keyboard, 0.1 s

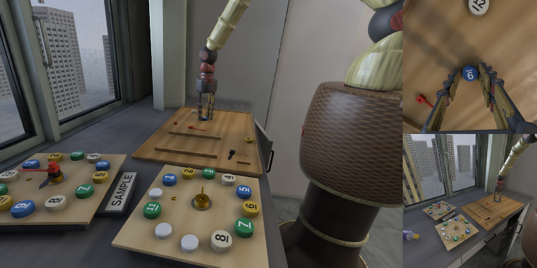R 33 305 951, 0 100 0, 82 0 58, 40. Base. Camera 334, 2 39 92, 100 -5 0

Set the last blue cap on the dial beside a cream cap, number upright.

> x12
